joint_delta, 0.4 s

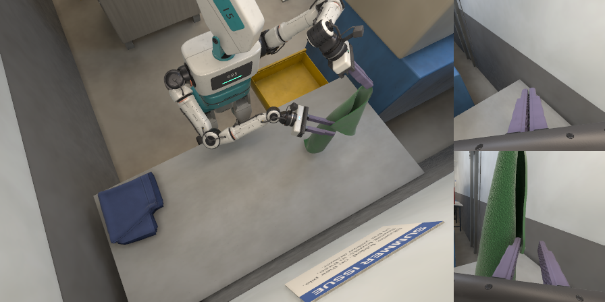R joints 63 -6 -65 88 7 -41 46, 555 278 1152, 64 76 -6, 76 -64 0, 36. L joints -28 145 70 87 80 -104 92, 521 337 1402, 63 55 -55, 75 -61 26, 3. Torso joints 366. Base. Camera 770 -307 2154, -31 13 -94, 44 90 -2

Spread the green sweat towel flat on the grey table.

L500501500499500499501497
